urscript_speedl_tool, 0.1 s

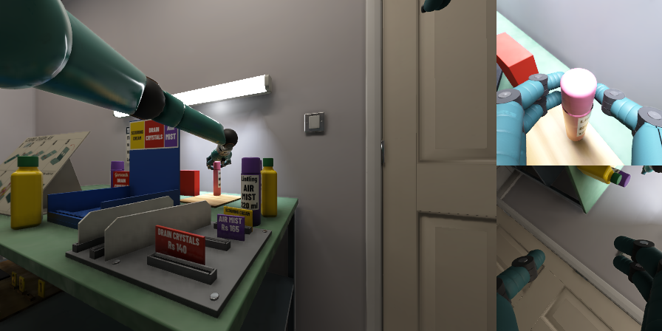R 241 -160 164, -7 55 83, -51 -74 44, 73, tips 0 -46 146, 12 44 146, -12 45 147. L -152 0 810, -33 43 84, 93 -1 37, 26, tips 0 21 145, 12 -21 146, -12 -24 146. Base. Head 40 0. Camera 153, 0 0 100, 100 0 0

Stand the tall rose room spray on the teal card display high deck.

speedl(in_tool([0.000, 0.000, 0.000, 0.00, 0.00, 0.00]), a=5) # right
rq_move(108) # right
set_thumb([0.000, 0.000, 0.000]) # right
set_index([0.000, 0.000, 0.000]) # right
set_middle([0.000, 0.000, 0.000]) # right
speedl(in_tool([0.109, 0.000, -0.053, 0.00, 0.00, 0.00]), a=5) # left
rq_move(232) # left
set_thumb([0.000, 0.000, 0.000]) # left
set_index([0.000, 0.000, 0.000]) # left
set_middle([0.000, 0.000, 0.000]) # left
set_base([0.000, 0.000, 0.00])
set_head([0.00, 0.00])
